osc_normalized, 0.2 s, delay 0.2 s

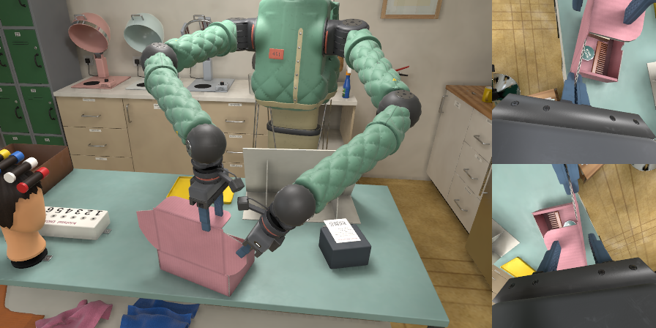R 986 -4 1119, -6 0 -100, 99 -13 -6, 53. L 1009 82 1057, -9 -58 -81, -99 13 2, 2. Base. Camera 1653 297 1638, -85 -27 -45, -30 95 0

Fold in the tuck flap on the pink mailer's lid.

[0.012, -0.002, -0.067, 0.000, 0.000, 0.000, 0.41, 0.000, 0.000, 0.000, 0.000, 0.000, 0.000, 1.00, 0.000, 0.000, 0.000]
